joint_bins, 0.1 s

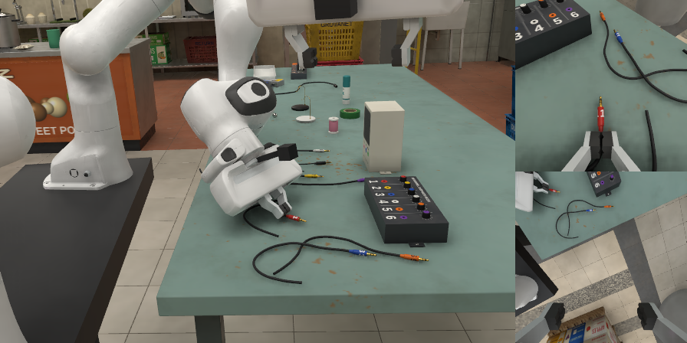R joints -64 -33 50 130 33 71 91, 527 -383 336, 11 9 -99, 87 -49 5, 80. L joints -18 55 58 124 -143 33 -76, 483 -70 20, 54 -48 -69, -67 -74 0, 3. Camera 405 -872 407, 4 93 -36, 100 -6 -4

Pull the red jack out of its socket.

128 128 128 128 128 128 128 255 128 129 128 128 128 128 126 1
